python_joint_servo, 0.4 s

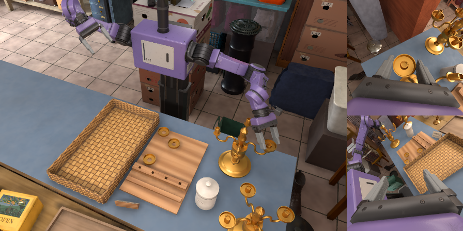R joints 142 68 80 110 119 88 -34, 399 -152 434, 17 74 -66, 88 -41 -24, 94. L joints 148 103 53 97 23 93 15, 474 689 219, 48 52 -71, 74 -67 0, 60. Torso joints 831. Base. Camera 1272 596 1101, -64 -28 -72, -40 92 1
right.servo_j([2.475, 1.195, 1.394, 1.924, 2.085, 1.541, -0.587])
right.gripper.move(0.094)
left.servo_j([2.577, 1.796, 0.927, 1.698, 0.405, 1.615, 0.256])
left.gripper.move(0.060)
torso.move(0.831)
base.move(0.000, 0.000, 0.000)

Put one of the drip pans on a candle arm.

right.servo_j([2.476, 1.196, 1.394, 1.925, 2.085, 1.541, -0.588])
left.servo_j([2.568, 1.820, 0.900, 1.714, 0.399, 1.576, 0.289])
left.gripper.move(0.050)
